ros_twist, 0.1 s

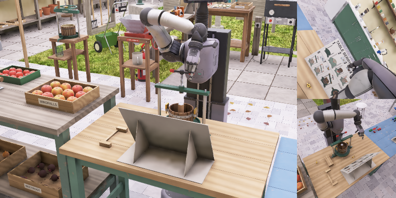R 382 69 389, -8 -10 -99, 99 11 -9, 60, tips 13 -10 103, 13 88 104, 5 37 63, -9 34 56. Base. Camera 1837 548 938, -82 -40 -40, -43 90 -2

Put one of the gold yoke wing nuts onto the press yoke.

twist: {linear: {x: 0.005, y: -0.016, z: -0.148}, angular: {x: 0.08, y: -0.04, z: 0.00}}
gripper: {position: 0.042}
thumb: {thumb_x: 0.000, thumb_y: 0.055, thumb_z: 0.001}
index: {index_x: 0.000, index_y: -0.043, index_z: 0.003}
middle: {middle_x: 0.000, middle_y: 0.000, middle_z: 0.000}
ring: {ring_x: 0.000, ring_y: 0.000, ring_z: 0.000}
cmd_vel: {linear: {x: 0.000, y: 0.000}, angular: {z: 0.00}}
